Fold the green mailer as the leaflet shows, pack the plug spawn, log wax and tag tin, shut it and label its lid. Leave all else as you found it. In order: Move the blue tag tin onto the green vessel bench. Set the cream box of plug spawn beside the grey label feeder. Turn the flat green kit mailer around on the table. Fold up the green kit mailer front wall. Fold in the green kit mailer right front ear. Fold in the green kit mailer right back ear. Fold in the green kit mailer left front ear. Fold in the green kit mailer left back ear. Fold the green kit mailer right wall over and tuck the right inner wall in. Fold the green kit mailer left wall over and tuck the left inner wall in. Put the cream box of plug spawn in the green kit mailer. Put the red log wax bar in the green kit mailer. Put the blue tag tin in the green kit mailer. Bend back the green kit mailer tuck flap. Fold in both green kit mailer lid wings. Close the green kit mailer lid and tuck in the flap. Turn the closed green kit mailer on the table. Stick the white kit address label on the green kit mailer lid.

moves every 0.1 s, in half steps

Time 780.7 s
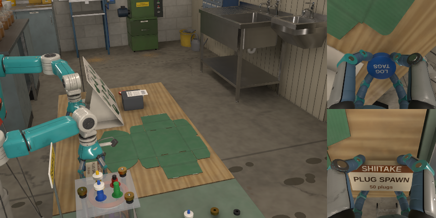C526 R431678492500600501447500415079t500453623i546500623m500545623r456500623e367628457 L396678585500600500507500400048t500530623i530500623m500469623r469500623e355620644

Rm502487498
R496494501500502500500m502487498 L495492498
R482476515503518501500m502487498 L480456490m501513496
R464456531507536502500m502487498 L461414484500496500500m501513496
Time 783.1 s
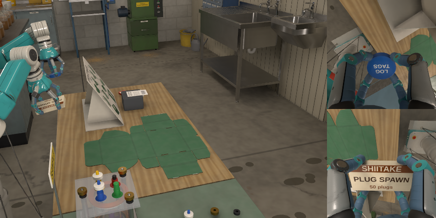C526 R389627533516596523418500557079t500453623i546500623m500545623r456500623e366608457 L365627623515598491586491551048t500530623i530500623m500469623r469500623e326591691

Rm503487498 Lm502513496
Rm503487498 Lm502513496
Rm503487498 Lm502513496 B500500503
Rm503487498 Lm502513496 B500500508
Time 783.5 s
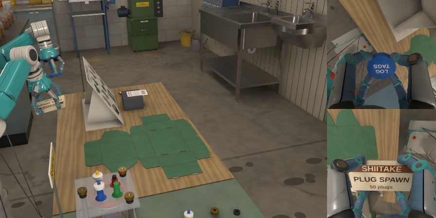C526 R389627533516596523418500557079t500453623i546500623m500545623r456500623e366608457 L365627623515598491586491550048t500530623i530500623m500469623r469500623e326591691

Rm503487498 Lm502513496 B500500515
Rm503487498 Lm502513496 B500500523
Rm503487498 Lm502513496 B500501529
Rm503487498 L498498501m502513496 B500502534
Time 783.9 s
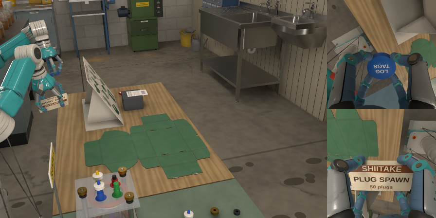C526 R390627539514596524414500552079t500453623i546500623m500545623r456500623e373608462 L362627627516598492583491555048t500530623i530500623m500469623r469500623e319591693

R501498502m503487498 Lm502513496 B500503538
Rm503487498r511500498 L498498501m502513496 B500504543
Rm503487498 Lm502513496 B500506548
Rm503487498r511500499 Lm502513496 B500507554
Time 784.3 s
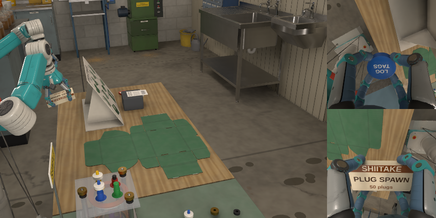C526 R394627552511596526408500540079t500453623i546500623m500545623r456500623e386608474 L353627636517598494575491565048t500530623i530500623m500469623r469500623e303591696

Rm503487498 L499498503m502513496 B500509558
Rm503487498 Lm502513496 B500511562
Rm503487498 L500498500500498500500m502513496 B500513566
R501498502m503487498 L500498500m503513496 B501515570
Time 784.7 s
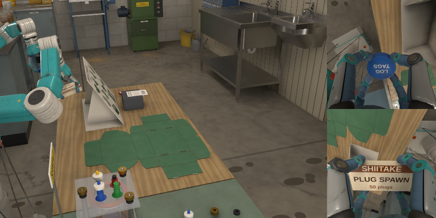C526 R395627572506596527403500523079t500453623i546500623m500545623r456500623e402608494 L340627648517598497561491579048t500530623i530500623m500469623r469500623e279591697

Rm503487498 Lm503513496 B501518573
R499498503m503487498 Lm503513496 B502520574
Rm503487498 Lm503513496 B503523578
Rm503487498 Lm503513496 B504525579
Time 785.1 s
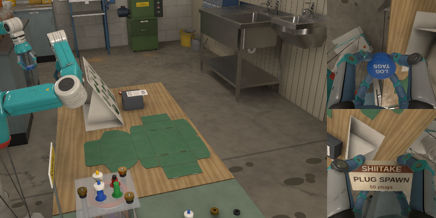C526 R391627598500596528400500499079t500453623i546500623m500545623r456500623e416608524 L320627658518598502540491591048t500530623i530500623m500469623r469500623e249591691

Rm503487498 Lm503513496 B504527575
Rm503487499 Lm503513496 B504530575
Rm503487499 L497496499m503513496 B504532573
Rm503487498 Lm503513496 B504535570
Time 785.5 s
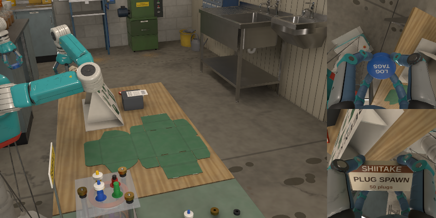C526 R381627626492596527404500473079t500453623i546500623m500545623r456500623e425608560 L296627665517598506516491598048t500530623i530500623m500469623r469500623e220591679

Rm503487498 L500498500m503513496 B504537569
Rm504487498 Lm503513496 B504540565
Rm504487498 Lm503513496 B503543560
Rm504487498 Lm503513496 B502546559
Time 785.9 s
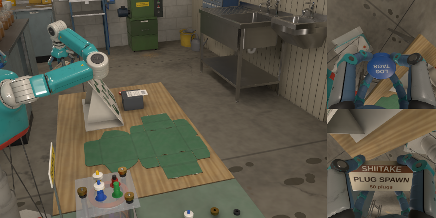C526 R365627650486596524414500449079t500453623i546500623m500545623r456500623e424608598 L273627667514598510490491599048t500530623i530500623m500469623r469500623e195591660

Rm504487498 Li487500496m503513496 B502549556
Rm504487498 Lm503513496 B502552553
Rm504487498 Lm503513496 B501554551
Rm504487498 Lm503513496 B501556548
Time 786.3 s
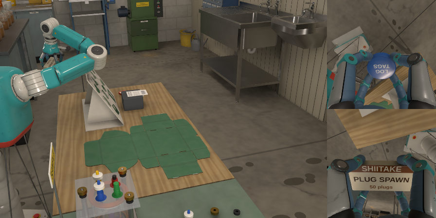C526 R349627666481596521426500433079t500453623i546500623m500545623r456500623e416608631 L255627664512598513470491595048t500530623i530500623m500469623r469500623e179591639

R499496498m504487498 Lm503513496 B501559543
Rm504487498 Lm503513496 B500561539
Rm504487498 Lm503513496 B499563535
Rm504487498r510500499 Lm503513496r512500496 B499566529
